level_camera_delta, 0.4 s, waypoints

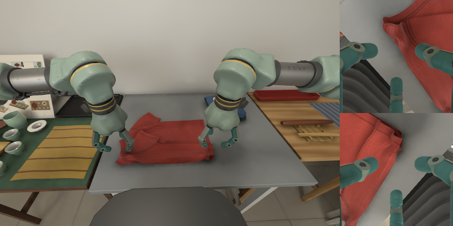R 143 367 280, 0 100 0, 3 0 -100, 52, tips 0 -34 147, 30 17 146, -29 17 147. L -164 369 267, 0 100 1, -2 -1 100, 54, tips 0 35 147, 30 -17 147, -30 -17 147. Base. Camera 486, 0 67 75, 100 0 0

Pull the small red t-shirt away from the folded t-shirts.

R453507589508500500501t500500500i500500500m501500500 L526517549507509499512t500506500i506497500m495497500 B500500500
